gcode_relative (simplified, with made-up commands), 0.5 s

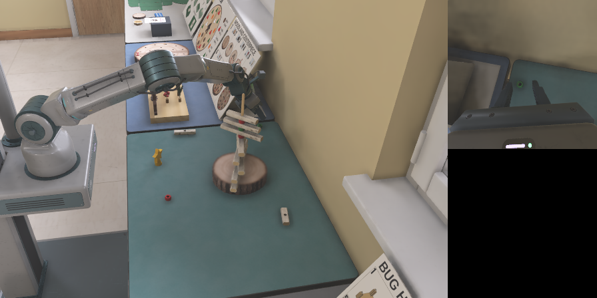R 771 207 70, 53 15 -84, 29 -96 1, 42. Camera 384 -1112 910, 15 79 -59, 98 -18 2

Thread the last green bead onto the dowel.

G91 G1 X6.3 Y5.7 Z-19.1 A-0.1 B0.1 C0.1 S41.9
